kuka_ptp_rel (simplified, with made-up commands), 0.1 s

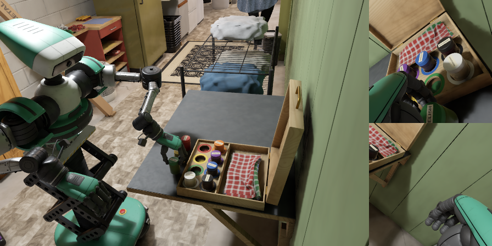R joints 95 109 -77 132 -99 53 -157, 426 -374 200, 14 2 -99, 99 9 14, 35, tips 15 22 124, 21 71 125, 4 72 125, -13 72 122, -27 73 109. L joints 92 23 -94 102 43 -86 93, 533 -5 71, 4 1 -100, -98 -17 -4, 37, tips 15 -14 124, 21 -66 125, 4 -65 125, -12 -59 122, -28 -61 109. Torso joints 215. Base. Camera 881 -825 837, -28 79 -55, 96 28 -8

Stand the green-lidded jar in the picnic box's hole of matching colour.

L: PTP_REL {A1 1.00, A2 0.26, A3 0.82, A4 0.23, A5 1.19, A6 -0.64, A7 -0.74}
L: GRIP(22.1)
L: SET_thumb({thumb_x 0.0, thumb_y -0.9, thumb_z -0.9})
